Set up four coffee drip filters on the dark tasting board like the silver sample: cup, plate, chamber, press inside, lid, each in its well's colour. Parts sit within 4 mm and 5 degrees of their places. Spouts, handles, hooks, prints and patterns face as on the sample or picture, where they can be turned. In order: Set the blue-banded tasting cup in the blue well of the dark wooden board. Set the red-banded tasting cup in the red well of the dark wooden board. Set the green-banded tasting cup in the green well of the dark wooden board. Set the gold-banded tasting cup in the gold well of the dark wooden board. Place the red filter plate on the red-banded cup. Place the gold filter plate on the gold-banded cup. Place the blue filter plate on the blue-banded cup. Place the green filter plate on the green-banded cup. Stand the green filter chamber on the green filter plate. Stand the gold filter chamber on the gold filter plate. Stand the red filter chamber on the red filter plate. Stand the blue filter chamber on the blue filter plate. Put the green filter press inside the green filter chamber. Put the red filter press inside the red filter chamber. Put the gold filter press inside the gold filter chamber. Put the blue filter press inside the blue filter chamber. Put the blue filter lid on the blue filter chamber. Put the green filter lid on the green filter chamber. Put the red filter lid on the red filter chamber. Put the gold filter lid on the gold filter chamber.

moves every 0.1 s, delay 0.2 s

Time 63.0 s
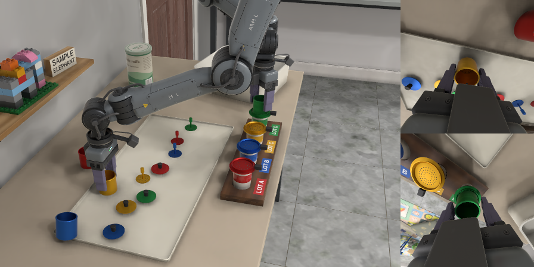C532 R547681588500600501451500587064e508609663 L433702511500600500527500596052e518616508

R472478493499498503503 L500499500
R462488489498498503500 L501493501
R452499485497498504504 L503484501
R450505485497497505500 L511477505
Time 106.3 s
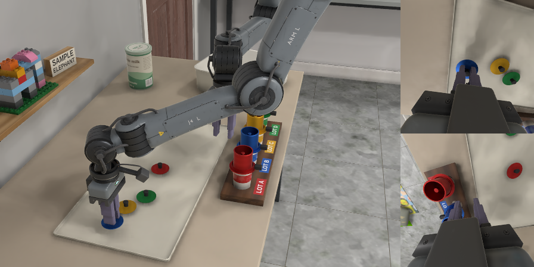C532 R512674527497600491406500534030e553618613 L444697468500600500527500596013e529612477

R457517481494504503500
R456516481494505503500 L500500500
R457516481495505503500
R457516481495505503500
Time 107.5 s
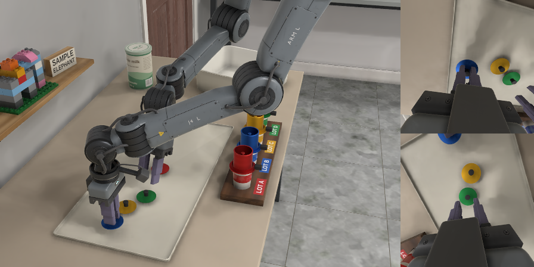C532 R462695504483594471414500551030e521614590 L444697468500600500527500596013e529612477

hold
hold
hold
R499504498
R499508496
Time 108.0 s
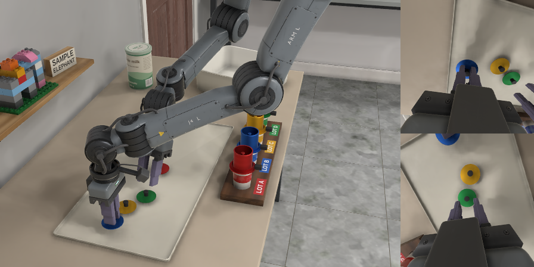C532 R462696504482594471414500551030e520613589 L444697468500600500527500596013e529612477

R498510495
R498511495
R498510497
R499508498500500500478
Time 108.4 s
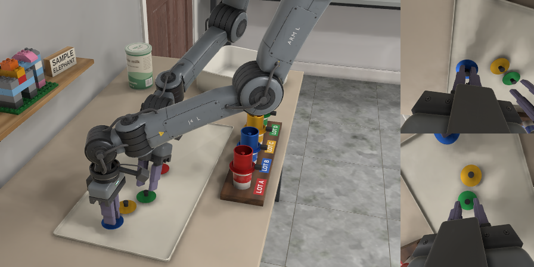C532 R461700503482594471414500551030e519612587 L444697468500600500527500596013e529612477

R499506498
R500504499
R500502499
hold
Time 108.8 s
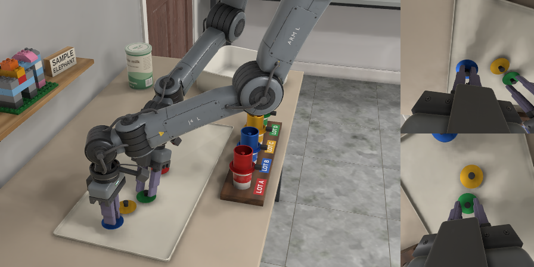C532 R461703501482594471414500551030e517611583 L444697468500600500527500596013e529612477

hold
hold
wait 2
R501492502500500500504
R503484506500501500500 L501499501
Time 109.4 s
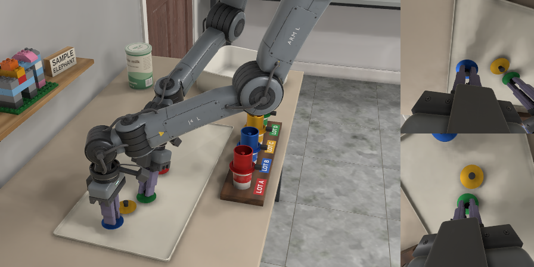C532 R461704501482594471414500551013e517611583 L444697468500600500527500596013e529612477

R509479512500506500500 L506496505
R515477517500512500500 L512493510
R523478524500516499500 L522490516
R528480528500518500500 L530488522
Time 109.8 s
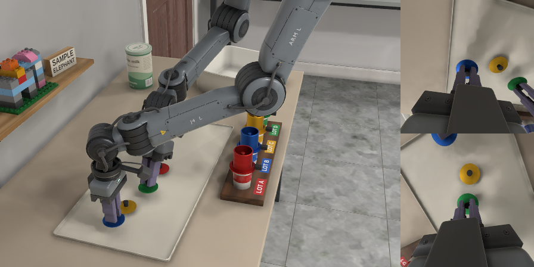C532 R463696505480594472418500557013e521614589 L446695469500600500527500596013e531613478

R530484531500519500500 L536487528
R531486531500519500500 L540486531
R531487531500519500500 L541485531
R531488531500519500500 L541485531
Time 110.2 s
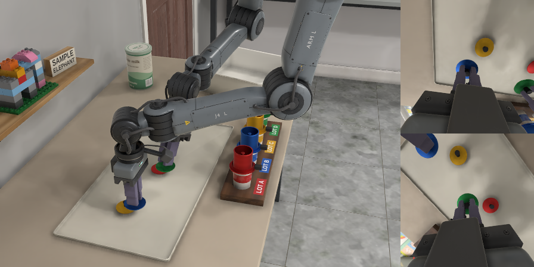C532 R475688518474594478436500577013e534618604 L460690480500600500527500596013e546617481

R530489531500519500500 L540485531
R530489531501518500500 L540485532
R530488531501518500500 L541485531
R530488530500519500500 L540485530
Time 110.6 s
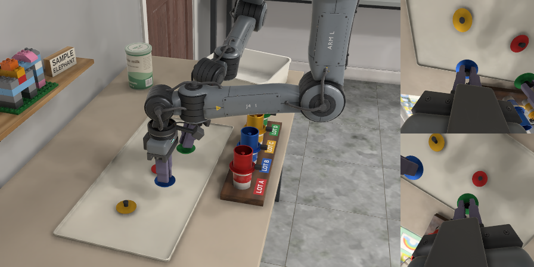C532 R489682531469594486461501592013e538616620 L478683494500600500527500596013e565618481

R530489529500518500500 L538486530
R528489528501517500500 L537486529
R527489528501517500500e433476497 L536486528
R527489528501517500500e434472489 L536486528
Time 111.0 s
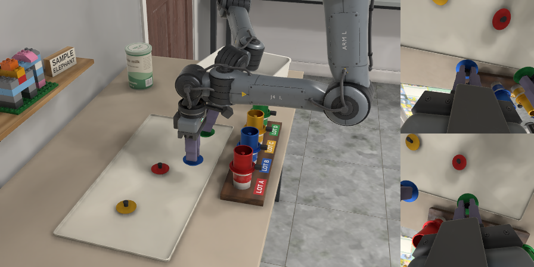C532 R503677545466594495488501599013e526611630 L496676508500600500527500596013e578617473

R527489530501518500500 L537486530
R530489531501518500500e458477482 L539486530e488497474
R531488532501518500500e472482491 L540486530e482498477
R530487532501519500500e484488497 L540487532e480499484
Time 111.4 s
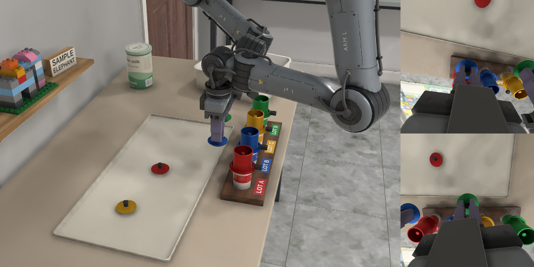C532 R516672558466594504515501599013e498600626 L512670521500600500527500596013e580614462

R531488531500519500500e493492502 L537493530
R532488530500518500500e499496507 L531500524
R532489530500518500500e504500511 L521506516
R532492531500519500500e511503518 L510509509
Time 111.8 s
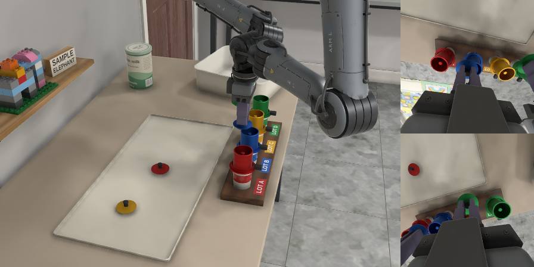C532 R530666573469594514542500591013e489593623 L529666534500600500527500596013e571613453

R530498528500517500500e515505521 L503507504
R525505523500515500500e517506519
R516509514500511500500e515505515 L499501500
R507510506500507500500e513503512
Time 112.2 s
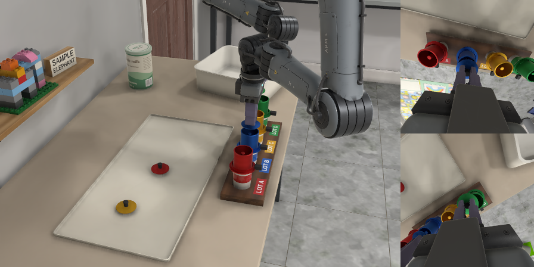C532 R544664586474594522565500576013e493594630 L534669537500600500527500596013e569614454

R502507502e508502508
R500503501e503501503
hold
hold
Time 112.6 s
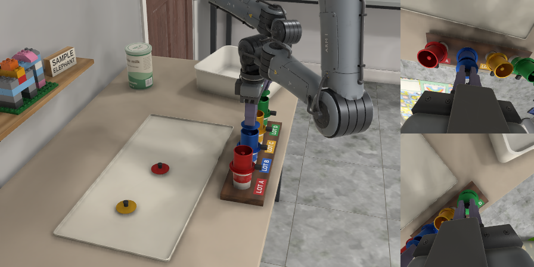C532 R547667589476594524571500570013e498596635 L534669537500600500527500596013e569614454

hold
R500503499 L499503500
R500506499 L499506500
R500508499e508502507 L500508500
R500508500 L500508500
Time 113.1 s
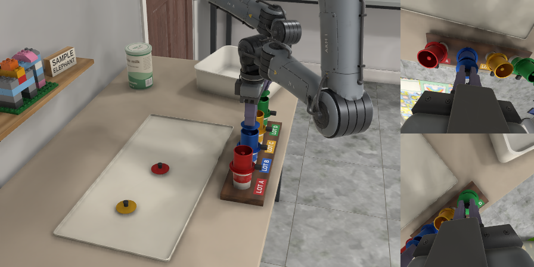C532 R547668588476594524571500570013e498596636 L533669537500600500527500596013e569614454

R500507500 L500507500
R500506499 L500505500
R499504499 L500504499
R500503500500501500512 L500503500500500500512
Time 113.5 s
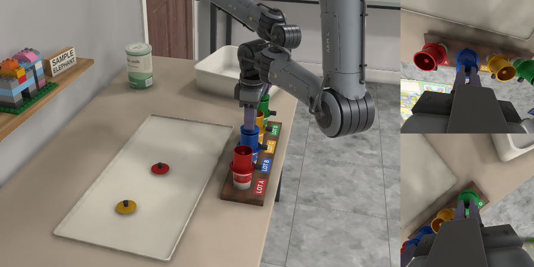C532 R547671588476594524571500570013e501597638 L533673537500600501527500596013e570614455

R500502501 L500502500
hold
hold
hold
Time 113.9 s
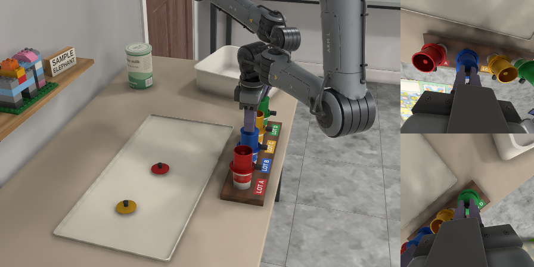C532 R547673588476594524572500570013e502597638 L533674537500600500527500596013e571614455

hold
hold
hold
R502490497 L500490500
R503481493500499499500 L498481499
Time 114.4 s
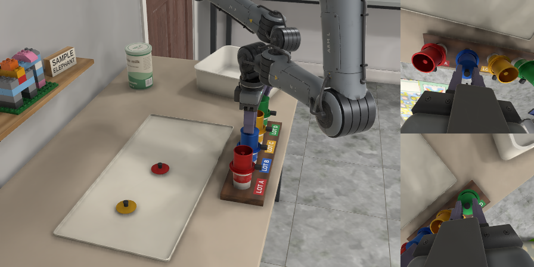C532 R547673588476594524572500570025e502597638 L533674537500600500527500596025e571614455

R493481485499495499500 L486481492
R480486477498491498504e505498511 L474485486500500500504
R467498473498488497500e515498521 L463496482
R460510473497485496505 L457508478499500500505
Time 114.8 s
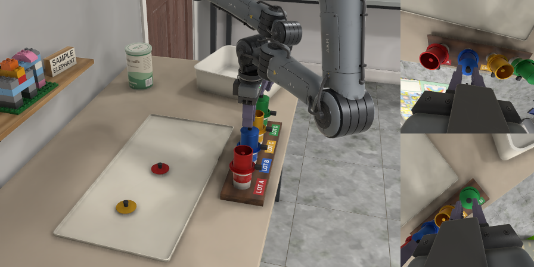C532 R546667585476594523569500572025e500597637 L531668536500600500527500596025e570614454

R457516472497484496500 L455515476
R456517471497484496500 L454517475
R457517473497485496500 L457517476
R458517475497485496500e557523494 L459516477
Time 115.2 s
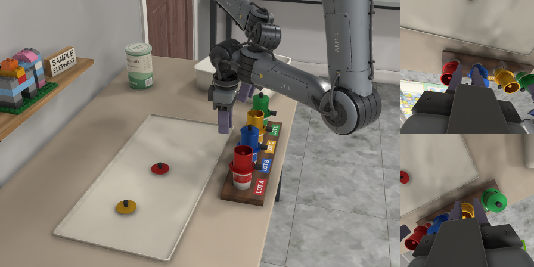C532 R530669572478596515553499585030e510598646 L513670526500600500527500596030e575615461

R458517474497484496500e559526478 L458516477
R458517474498484496500e557526465 L456516476
R457518475499485496500 L455516476
R456518475499485496500 L454516477
